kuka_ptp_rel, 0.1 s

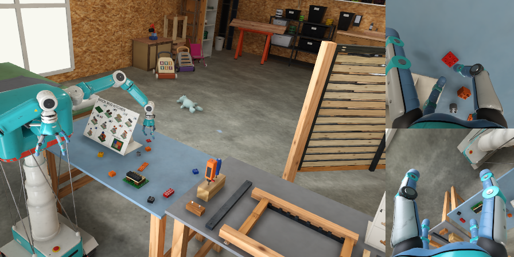R joints 96 45 -51 87 102 -115 -23, 458 -155 422, 0 0 -100, 0 100 0, 126, tips 0 -73 123, 72 0 123, 0 72 123, -72 0 123. L joints 56 101 -107 75 -52 45 29, 264 719 66, 1 -1 -100, 47 88 0, 23, tips 0 18 123, 96 0 109, 0 -18 123, -95 0 110. Torso joints 434. Base. Camera 1495 -794 1129, -44 77 -45, 84 54 10

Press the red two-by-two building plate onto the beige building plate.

R: PTP_REL {A1 0.02, A2 -0.06, A3 -0.03, A4 -0.08, A5 -0.03, A6 -0.01, A7 -0.03}
L: PTP_REL {A1 -1.17, A2 -1.25, A3 -0.02, A4 -1.20, A5 1.18, A6 -0.81, A7 -1.42}
L: GRIP(23.5)
